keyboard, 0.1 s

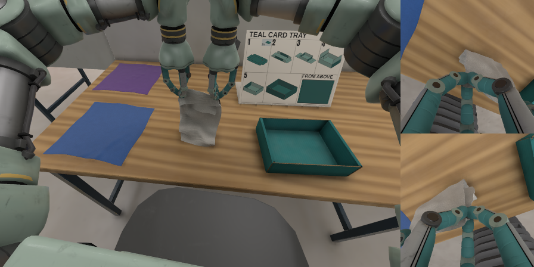R 55 292 417, 0 100 0, 47 0 -88, 0, tips 0 -6 146, 3 3 147, -10 7 146. L -64 293 431, 0 100 0, 59 0 81, 1, tips 0 6 147, 4 -2 146, -11 -7 146. Base. Head 9 49. Camera 1278, 0 75 66, 100 0 0

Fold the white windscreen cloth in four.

R> w1 z17 L> z16
